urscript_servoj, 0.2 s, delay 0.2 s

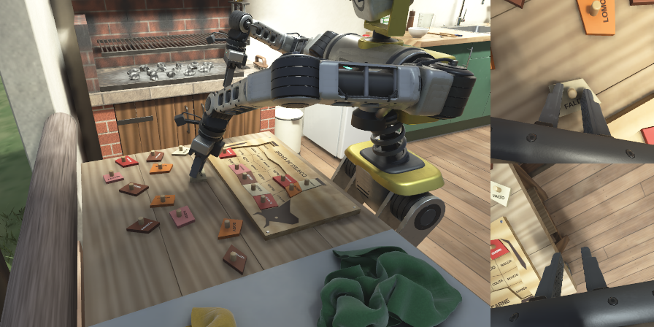R joints 137 104 -115 127 -93 102 33, 315 -422 171, 24 -4 -97, -15 -99 0, 25. L joints 98 -5 -117 77 -94 50 53, 488 -115 25, 31 -21 -93, -56 -83 0, 25. Torso joints 389. Base. Camera 613 746 498, -26 -84 -47, -95 30 0
servoj([2.3975, 1.8084, -2.0067, 2.2188, -1.6311, 1.7733, 0.5708]) # right
rq_move(196) # right
servoj([1.7096, -0.0792, -2.0440, 1.3488, -1.6397, 0.8773, 0.9177]) # left
rq_move(196) # left
set_torso([0.389])
set_base([0.000, 0.000, 0.0000])

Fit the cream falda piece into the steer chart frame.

servoj([1.7196, -0.0727, -2.0375, 1.3581, -1.6340, 0.8840, 0.9159]) # left
rq_move(238) # left
set_base([0.000, 0.000, 0.0001])
